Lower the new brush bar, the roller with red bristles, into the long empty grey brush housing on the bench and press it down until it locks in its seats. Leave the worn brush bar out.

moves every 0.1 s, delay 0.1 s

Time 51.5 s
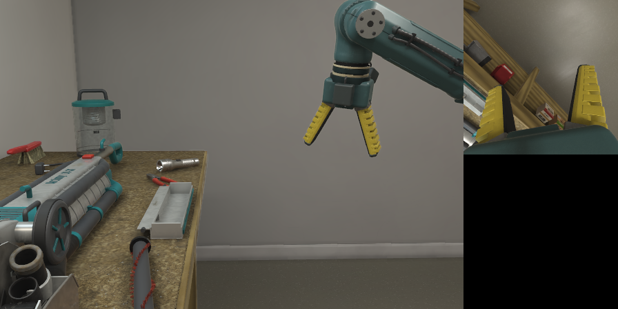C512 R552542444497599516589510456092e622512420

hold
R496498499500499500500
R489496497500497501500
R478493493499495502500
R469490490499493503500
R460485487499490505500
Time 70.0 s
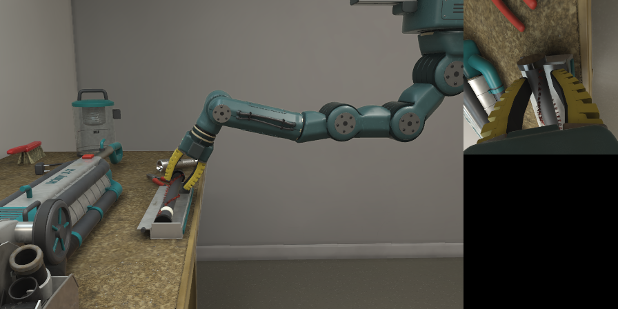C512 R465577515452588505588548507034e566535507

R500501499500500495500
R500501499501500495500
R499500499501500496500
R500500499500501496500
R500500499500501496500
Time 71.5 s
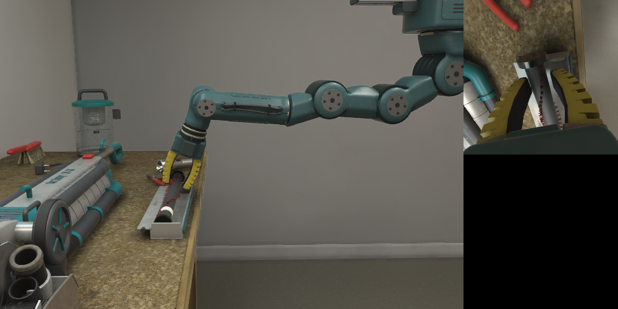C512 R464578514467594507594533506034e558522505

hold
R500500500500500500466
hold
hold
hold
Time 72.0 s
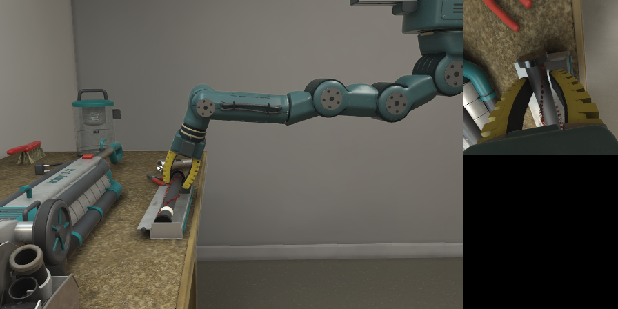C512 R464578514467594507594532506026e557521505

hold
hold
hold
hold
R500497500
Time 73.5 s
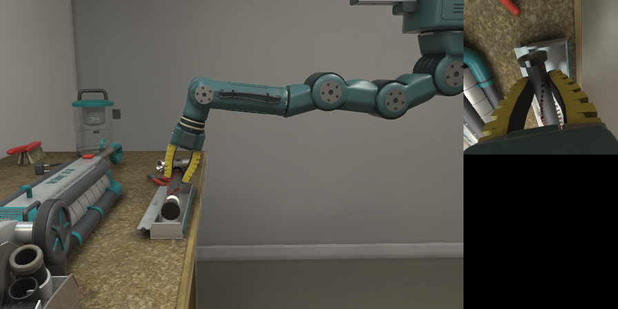C512 R465573510470595499595530510023e557517505

R500499500
R500500500
R500505500499500500500
R501510500
R501513500
R500514500499500501500
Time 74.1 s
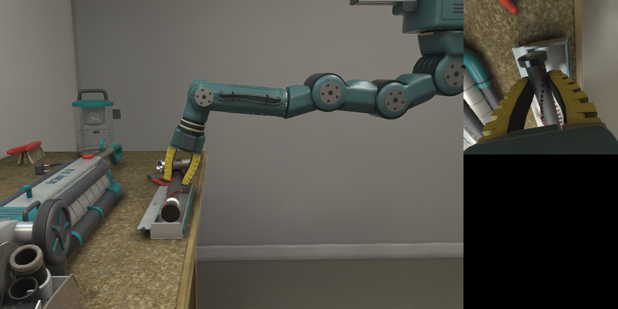C512 R465575510470595499595530510023e557518505

R499512500
R500509500
R499506500
R500506500
hold
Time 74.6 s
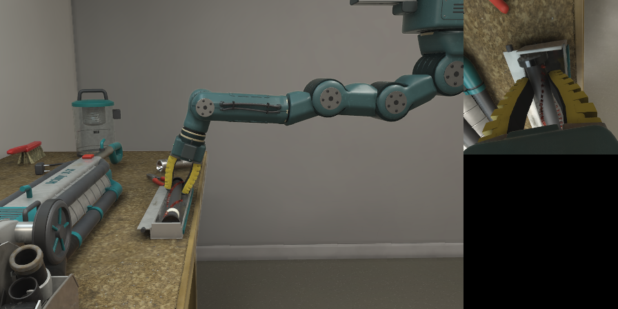C512 R465581510469595498595531509023e557521505

hold
R501501500
hold
hold
R500501500500500499511
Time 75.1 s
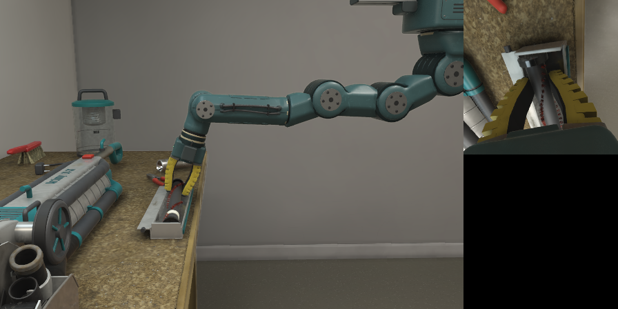C512 R465581510469595498595531509023e557522505

Re500507499
Re501509500
R502502500
R501501500500500500497
R502499500
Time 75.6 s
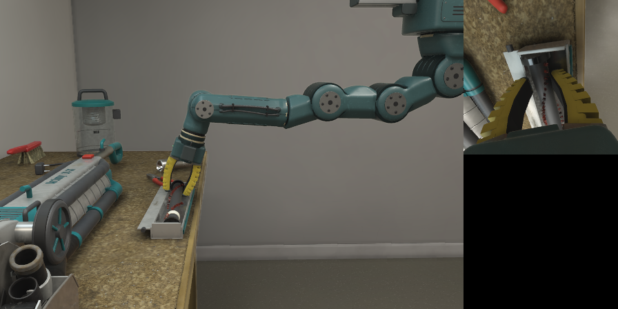C512 R465581510470595498595531509031e557524505

R503496500500500500496
R502492500500499500490
R501489500
R500487500500500500505
R501488500
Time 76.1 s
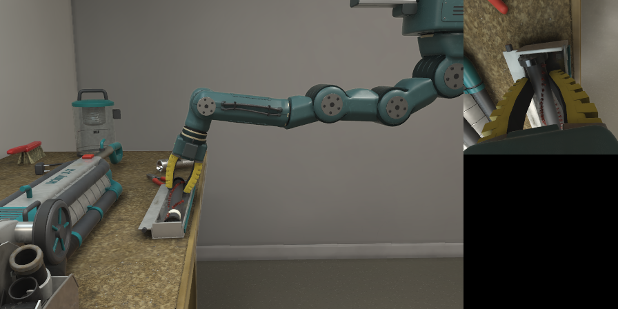C512 R466579510469595498595531510025e558525505

R500491500
hold
hold
hold
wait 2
R496500499500501502470
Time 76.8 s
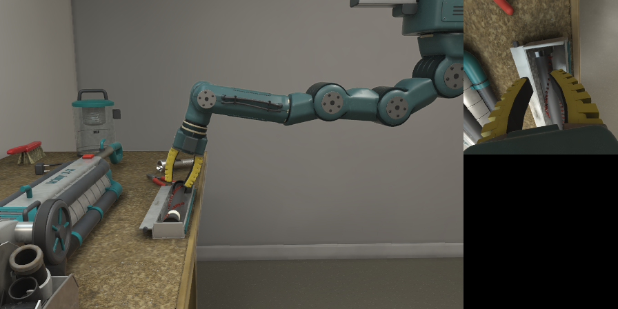C512 R466576510470595498595530510030e558523505

R493499499499503504500
R491498499499504505500
R490499500499504506500
R489501499499503505500
R490504499499502504500
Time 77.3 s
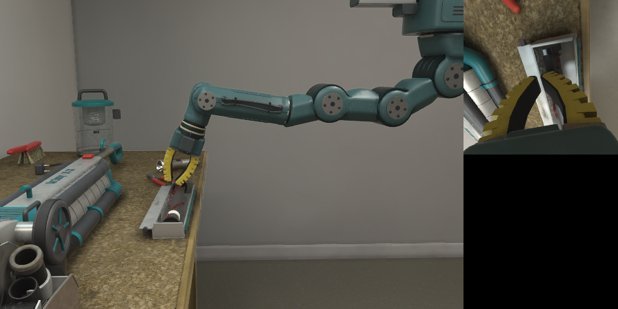C512 R462575510463593499593537505000e558525505

R493507499500501503500
R498511500
R502509500
R504503501
R506497501
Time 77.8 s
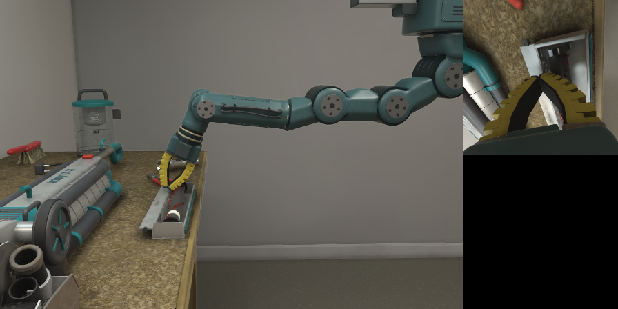C512 R459578509459591499591541503000e558526505

R505492499
R502489493500500499500
R502491485500500498500
R505496472500500497500
R508500462500500496500
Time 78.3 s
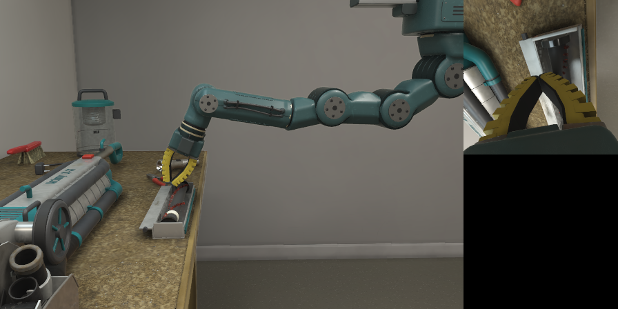C512 R461575506460592499592540503000e559526503

R508500458500500495500
R507499460500500496500
R506499469500500497500
R505501479500500497500
R502500489
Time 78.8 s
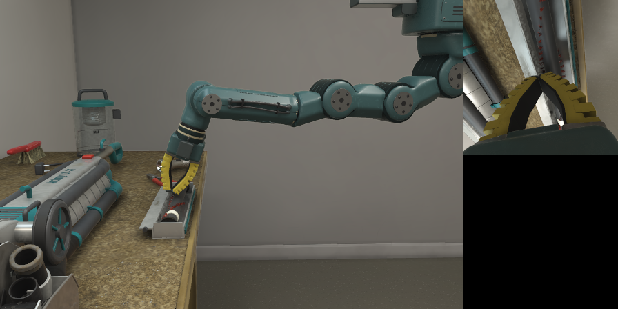C512 R465575487467594499594533503000e559521493

hold
hold
hold
hold
hold
R500504500
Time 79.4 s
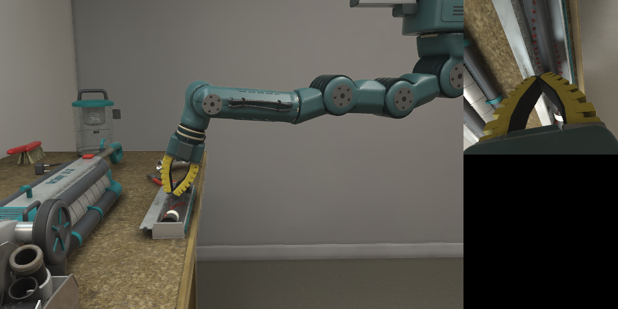C512 R466575484468595499595532503000e558519492

R500508501
R501510501
R501509500
R503511500
R505517500
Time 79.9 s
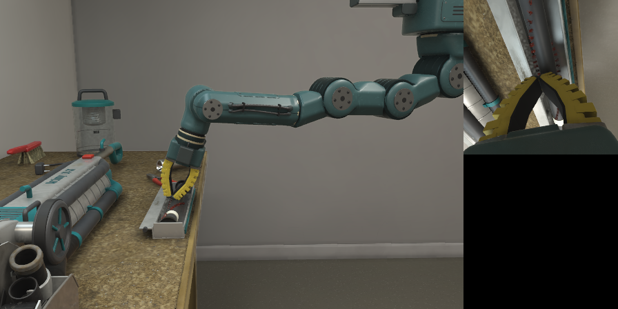C512 R466577484468595499595532503000e559520492

R507522500
R509528500
R511532500
R513536501
R513536501
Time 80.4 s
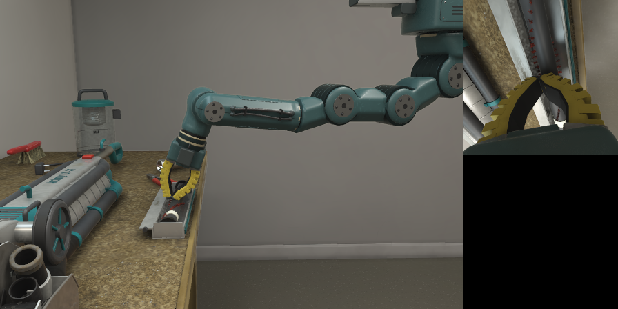C512 R465578484465594499594535503000e560524492

R513534500
R511528500
R509521500
R506511500
R504502500
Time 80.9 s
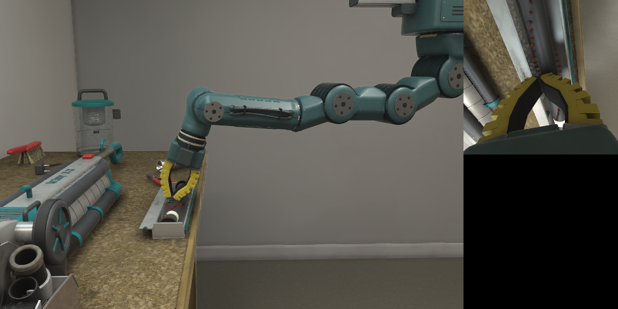C512 R466578484467594499594533503000e560524492

R502496500
R499490499
R497489499
hold
hold
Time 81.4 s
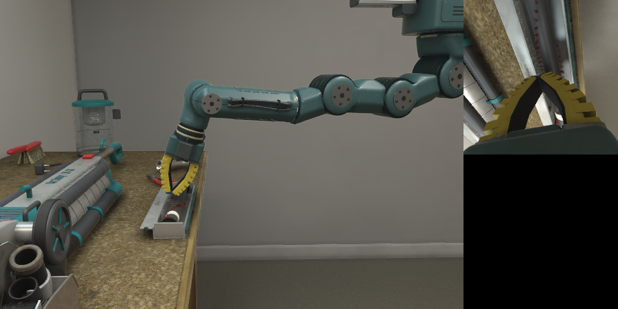C512 R466574484468595499595532503000e558519492

hold
hold
hold
R502494500
R505487500500500500540
R509479500500500500540
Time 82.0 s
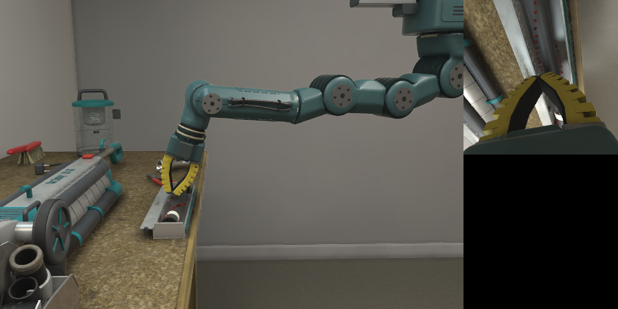C512 R466574484468595499595532503000e559519492

R513474501500500500540
R518467501500500500540
R522464501500500501540
R522465500500500501540
R519471501500500500540
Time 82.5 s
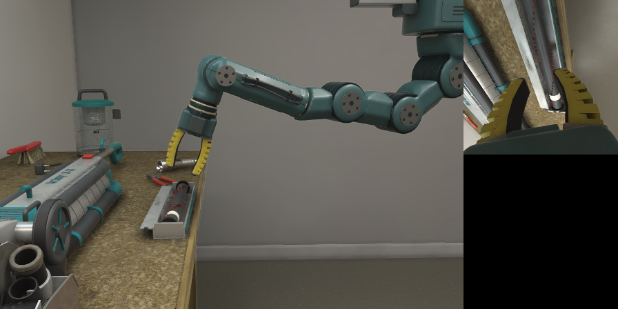C512 R474558484467594499594533503048e565524493

R514478501500501500529
R510485501
R505492500
R501497500
hold
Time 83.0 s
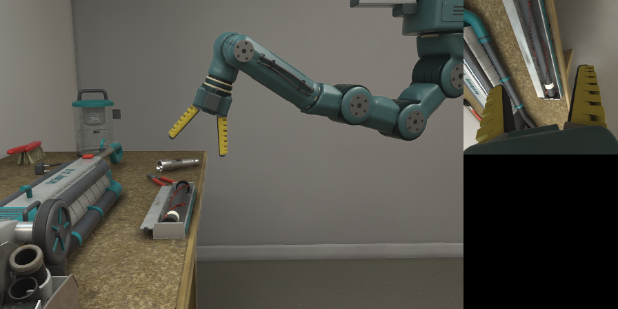C512 R481548484466594499594534502092e568524493

hold
hold
Re496505498
hold
hold
